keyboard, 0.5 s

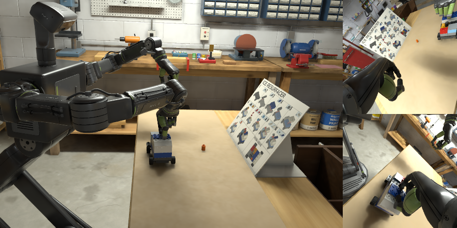R -12 456 1042, 0 100 -1, -19 1 98, 8, tips 18 30 107, 18 62 108, 6 45 63, -10 43 56, -21 41 51. L 3 373 1422, -1 100 0, -85 0 52, 0, tips 17 -38 106, 19 -55 107, 6 -44 70, -10 -41 61, -21 -40 56. Base. Camera 563, 2 33 94, 100 -5 0

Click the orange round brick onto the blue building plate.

R> a25 r42 s54 e13 z5 thumb 0 -2 0 index 0 3 0 middle 0 0 8 ring 0 -1 6 little 0 -1 3 L> d58 f35 s97 e15 z14 thumb 0 5 0 index -1 -6 0 middle 0 0 2 ring -1 0 3 little 0 0 2
